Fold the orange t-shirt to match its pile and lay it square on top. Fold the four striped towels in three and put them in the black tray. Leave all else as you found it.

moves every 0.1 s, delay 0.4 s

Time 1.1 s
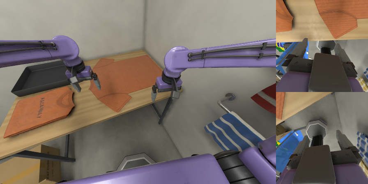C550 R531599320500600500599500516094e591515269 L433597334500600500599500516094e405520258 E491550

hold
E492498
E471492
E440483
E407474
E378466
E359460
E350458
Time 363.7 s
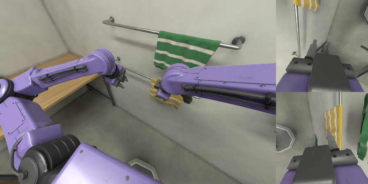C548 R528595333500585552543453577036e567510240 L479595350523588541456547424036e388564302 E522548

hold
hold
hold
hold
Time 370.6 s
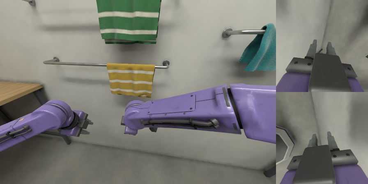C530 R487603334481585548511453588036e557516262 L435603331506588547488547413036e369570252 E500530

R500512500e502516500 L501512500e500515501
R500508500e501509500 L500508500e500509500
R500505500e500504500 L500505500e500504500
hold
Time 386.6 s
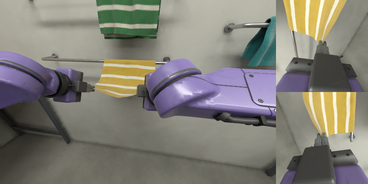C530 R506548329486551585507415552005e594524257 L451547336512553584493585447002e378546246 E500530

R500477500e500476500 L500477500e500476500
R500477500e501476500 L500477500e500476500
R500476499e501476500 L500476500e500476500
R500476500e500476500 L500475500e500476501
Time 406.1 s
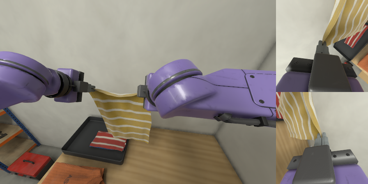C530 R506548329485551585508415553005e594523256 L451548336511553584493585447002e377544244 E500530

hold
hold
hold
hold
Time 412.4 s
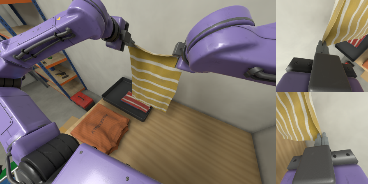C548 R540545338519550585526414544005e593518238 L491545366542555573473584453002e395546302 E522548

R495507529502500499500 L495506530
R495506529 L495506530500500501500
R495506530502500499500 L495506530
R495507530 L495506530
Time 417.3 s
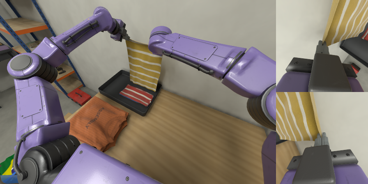C548 R531557390522543588522410538005e566536272 L482557419541559570470581450002e412549316 E522548

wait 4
R488505481 L488504481
R477510463 L476510463
R470520451498500501500e504480482 L468520451498499500500
R469529450495500503500e503486487 L468529450496500502500
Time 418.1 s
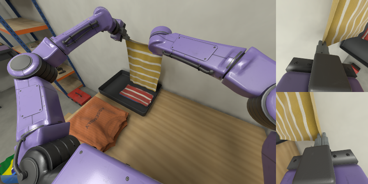C548 R531557390522543588522410538005e566536272 L482557419541559570470581449002e412549316 E522548

R474541457493500504500e501492493 L474542457494500503500
R480548465492500504500e498496497 L480549465494500504500
R483550469492500504500e497499500 L483551469493500504500
R482546470492500504500e496501501 L482547469494500504500
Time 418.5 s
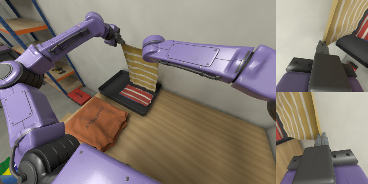C548 R523562377521543588523411539005e567530268 L474561407541559569470580449002e400552310 E522548

R482540471493500504500e495501502 L482541470494500503500
R484535473493500504500e496502502 L484535472494500503500
R487529477492500504500e498502503 L487529477493500503500
R490524482492500505500e500503503 L490524482494500504500
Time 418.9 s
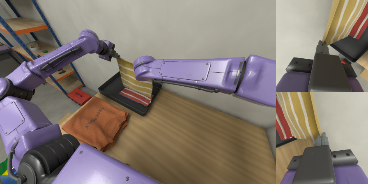C548 R514581362518553583528417548005e566528265 L465580391537567564466575443002e385565299 E522548

R493516487493500505500e502503503 L493517487494500504500
R495510491493500504500e503504502 L495510491494501504500
R497503495 L497504495
hold
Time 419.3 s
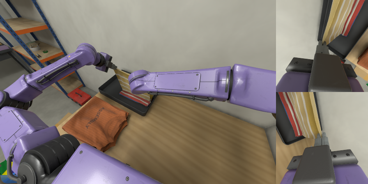C548 R510592354516561578532422554005e566529266 L460591383535572560464570438002e382571295 E522548

hold
hold
hold
hold
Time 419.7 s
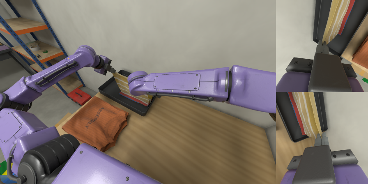C548 R508595351513567573535428560005e566530267 L458594380533576555461564434002e381572294 E522548

hold
hold
hold
hold
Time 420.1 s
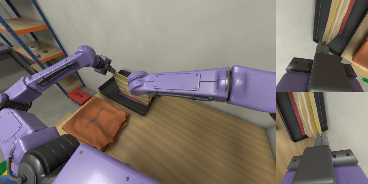C548 R508595351513567573535428560005e566530267 L458594380533577555461564434002e381572294 E522548

hold
hold
R502501502 L502501502
R503503505 L503502505
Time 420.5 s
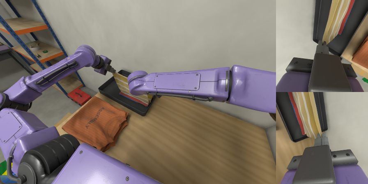C548 R508595351513567573535428560005e566530267 L458594380533577555461564434002e381572294 E522548

R506505509 L506505510500499500500
R508507513500500501500 L508507513
R510508516 L510508516
R511509518 L510509517
R511511517e504512509 L511510518
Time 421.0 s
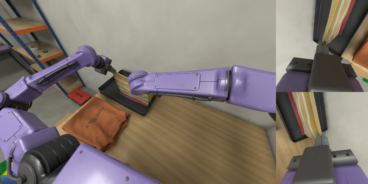C548 R508595352513567573535428560005e566530267 L459595381533576555461564434002e381572294 E522548

R511512517e504513509 L510512517
R511513517501500499500e503513509 L510512517
R511513517 L510514517
R510514516501500499500 L510514517
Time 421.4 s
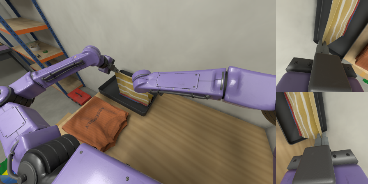C548 R512599358513567573536428560005e568534270 L462598387532577555461564434002e385567300 E522548

R510514516 L510514516
R509515516502500500500 L510514515
R509515516 L510515515
R510515515 L509516516
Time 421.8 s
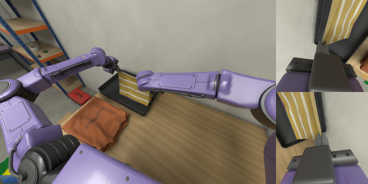C548 R515603364513567573535427559005e568538273 L466602393532577555461564434002e389565303 E522548

R510515515501500499500 L509515516
R510515515e500515508 L509515515
R509516515e500516508 L510515515
R509516515501500500500e500516507 L509515515
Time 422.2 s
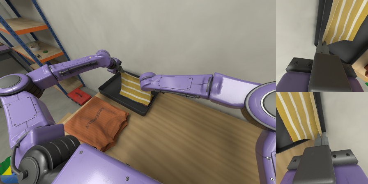C548 R519609370514565575535426558005e568542276 L469608399532577555461564434002e394563308 E522548

R509516515e498515507 L509516515
R509516515501500499500e498516506 L509516515
R509516514501500499500 L509516515
R509517514 L509517514
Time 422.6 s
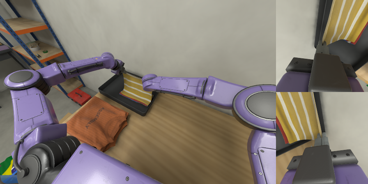C548 R523616377514565575534426557005e568549279 L473615406532577555461564434002e401562314 E522548

R509517514501500500500 L509516514
R508515513 L508515513
R507514511501500500500 L506513511
R505510508501500500500 L505510508
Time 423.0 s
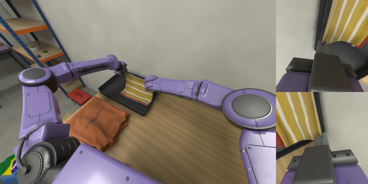C548 R526621382515564576533425557005e567553281 L476620411533577555461564434002e405562318 E522548

R504507506 L503507506
L502504503
hold
hold
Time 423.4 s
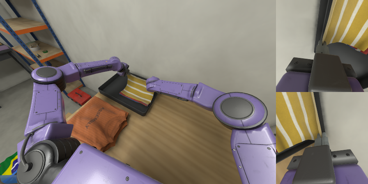C548 R529627387515563576533424556005e566560283 L479627417533577555461564434002e412564322 E522548

hold
R499503499 L500502499
R499506498499500500500 L499505497499500501500
R498509496498500501500 L498509495e497506500
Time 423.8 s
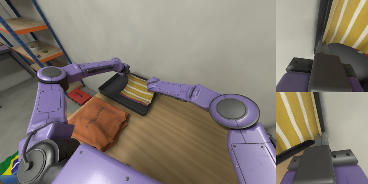C548 R530629388515562577533424556005e565561283 L480628418533577556461564434002e413565323 E522548

R497510495497500501500 L497511493498501501500
R495512492496500502500 L495512491498501501500
R494512489495500502500e503504501 L494511489498500501500
R492511486495500503500e504503501 L492511486497500502500
R492510485495500504500 L491510484497500502500
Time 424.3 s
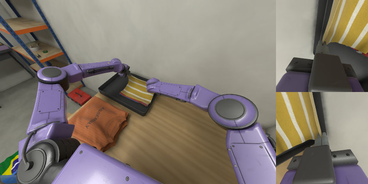C548 R529631388515563576533424556005e565561283 L480630417532577555461564433002e413565323 E522548

R491509484495500504500 L490510483497500502500
R490508484494500503500 L490509483497500502500
R490510484494500503500 L490510484497500502500
R491511485494500503500 L491511484497500502500
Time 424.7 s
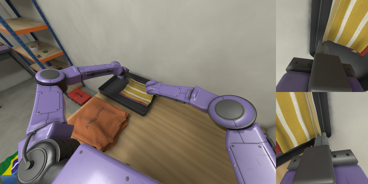C548 R527635384513568572535429561005e566563283 L478635413531579553460561432002e410567321 E522548

R492512486494500504500 L492512485497500502500
R492512486494500504500 L492513486496500502500
R493513486494500504500 L491514486496500502500
R492513486493500504500e504507501 L492514486496500502500
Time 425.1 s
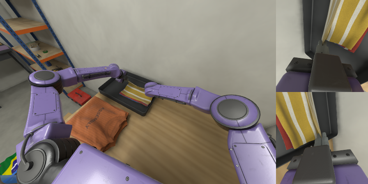C548 R523639378510574567539436566005e567562283 L473639406529582549458557429002e405567319 E522548

R492513487493500504500e504508501 L492513486496500502500
R492513487494500503500e502507501 L492513486496500502500
R493512488495500503500e501505501 L492512486497500502500
R493510489496500502500e501504500 L493510488498500502500
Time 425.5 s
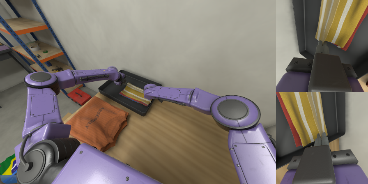C548 R520644372506579561542443571005e568563283 L470644401527585545457553427002e403568317 E522548

R495507491497500502500 L495507491498500501500
R496505493 L497505494
R498503497499500501500 L498503497
L499501498
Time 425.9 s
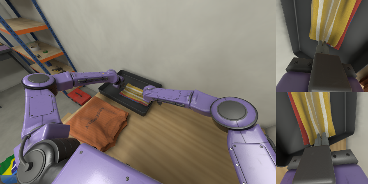C548 R517649368502584554544450575005e568566284 L467649396525587542455549425002e401569316 E522548

hold
hold
hold
hold
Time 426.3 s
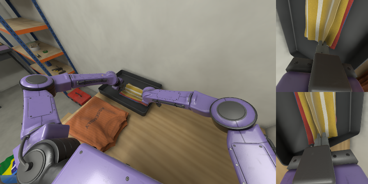C548 R516651366501585553545453576005e569566284 L466650394524588541455547424002e400569315 E522548

R500499498500500500511 L499499498500500500514
R498498496500500500515 L498499496500500500518
R497497493 L496498493
R495497490 L495496491
R494495489 L494494490
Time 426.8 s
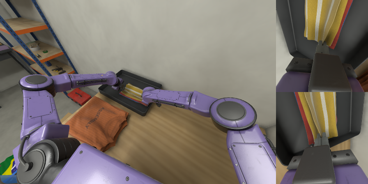C548 R516651365501585552545453576016e569566284 L466650393524588541455547424016e399569315 E522548

R493492488 L494492489
R493490489 L494490489
R494488490500500500504 L494489490500500500504
R495488491e502492498 L495488491
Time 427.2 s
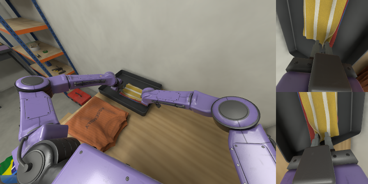C548 R514649362501585553545453576020e569563283 L464649390524588541455547424020e396569312 E522548

R496487493500500500505e503493498 L496487492499500500503
R497486493 L496486494
R497485494 L497485494
R497486495 L497486495
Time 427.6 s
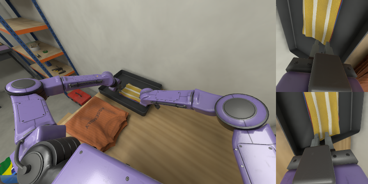C548 R512645358501585553545452576024e569559282 L462645387524588541455547424024e392569308 E522548

R497487497 L498487496
R498490498 L499490498
R500492499 L500492499500500500503
R500496499 L500495500
